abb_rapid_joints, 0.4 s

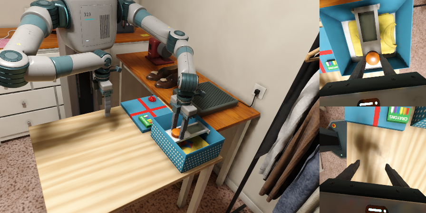R joints 80 41 -99 136 -107 85 19, 411 -161 121, 0 0 -100, 97 -24 0, 98. L joints 82 3 -93 48 86 -82 -57, 755 7 116, 0 0 -100, 97 -23 0, 50. Torso joints 752. Base. Camera 1178 -658 765, -53 64 -56, 71 69 12
T_ROB_R: MoveAbsJ [79.6,41.1,-98.7,135.6,-107.1,84.8,19.5], vmax, fine, tool0;
T_ROB_R: g_MoveTo 98.5;
T_ROB_L: MoveAbsJ [82.0,2.5,-93.0,48.3,85.9,-81.9,-57.1], vmax, fine, tool0;
T_ROB_L: g_MoveTo 50.5;
Set_torso [752.4];
Set_base [0.0,0.0,0.0];

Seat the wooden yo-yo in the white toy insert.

T_ROB_L: MoveAbsJ [81.5,2.2,-93.0,47.7,85.6,-81.5,-57.5], vmax, fine, tool0;
T_ROB_L: g_MoveTo 41.7;
Set_base [-0.1,0.0,0.0];
